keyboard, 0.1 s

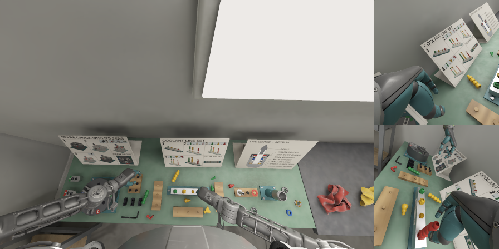R 95 859 -119, 0 100 0, -86 0 51, 20, tips 15 22 124, 15 71 125, 6 44 74, -10 40 66. L -293 792 -28, 18 98 -10, -47 -1 -88, 18, tips 15 -24 124, 15 -70 125, 6 -44 74, -10 -40 66. Base. Head 0 69. Camera 1816, 0 93 36, 100 0 0

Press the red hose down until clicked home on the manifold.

R> d2 x6
